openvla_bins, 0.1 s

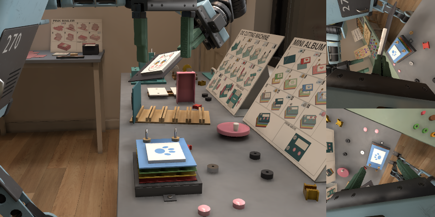R 3 -100 630, 0 96 27, -78 17 -60, 90. L 51 -141 824, -62 67 -42, 54 75 39, 2. Base. Camera 348, 0 -96 -27

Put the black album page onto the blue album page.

122 117 133 129 118 125 208 127 131 112 120 113 143 0 128 128 128
